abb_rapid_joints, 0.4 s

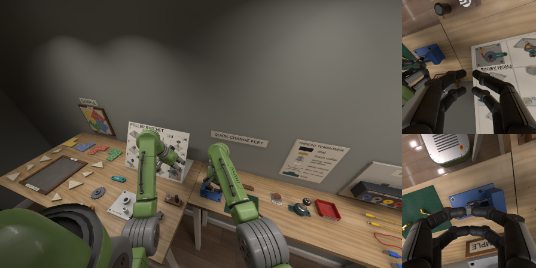R joints -33 19 64 19 45 -128 4, 528 92 60, 0 0 -100, 27 96 0, 7, tips 19 -12 130, 18 12 130, -18 6 129, -18 -6 129. L joints 23 -13 75 69 82 -147 -58, 529 296 157, 38 -22 -90, 29 95 -10, 10, tips 18 13 147, 18 -13 147, -18 -13 146, -18 13 147. Torso joints 741. Base. Camera 116 30 704, 77 26 -59, 32 -95 0
T_ROB_R: MoveAbsJ [-32.9,18.9,64.3,18.9,45.5,-127.8,4.0], vmax, fine, tool0;
T_ROB_R: g_MoveTo 7.2;
T_ROB_R: Set_thumb [19.0,-11.6,130.1];
T_ROB_R: Set_index [18.4,11.6,130.4];
T_ROB_R: Set_middle [-18.4,6.1,129.3];
T_ROB_R: Set_ring [-18.4,-5.7,129.5];
T_ROB_L: MoveAbsJ [23.3,-13.4,74.7,69.0,81.5,-147.1,-58.1], vmax, fine, tool0;
T_ROB_L: g_MoveTo 10.2;
T_ROB_L: Set_thumb [18.4,13.2,146.5];
T_ROB_L: Set_index [18.4,-13.0,146.6];
T_ROB_L: Set_middle [-18.4,-12.6,146.1];
T_ROB_L: Set_ring [-18.4,13.4,146.9];
Set_torso [740.7];
Set_base [0.0,0.0,0.0];

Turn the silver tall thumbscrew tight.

T_ROB_R: MoveAbsJ [-32.4,15.0,72.0,13.5,43.7,-125.1,43.2], vmax, fine, tool0;
T_ROB_R: g_MoveTo 0.0;
T_ROB_R: Set_thumb [18.8,-6.8,127.6];
T_ROB_R: Set_index [18.4,2.6,125.6];
T_ROB_R: Set_middle [-18.4,-0.7,125.5];
T_ROB_R: Set_ring [-18.4,1.2,125.6];
T_ROB_L: MoveAbsJ [23.3,-13.3,74.6,69.0,81.5,-147.1,-58.1], vmax, fine, tool0;
T_ROB_L: g_MoveTo 10.6;
T_ROB_L: Set_thumb [18.4,13.4,146.6];
T_ROB_L: Set_index [18.4,-13.1,146.5];
T_ROB_L: Set_middle [-18.4,-12.9,146.2];
T_ROB_L: Set_ring [-18.4,13.0,146.1];
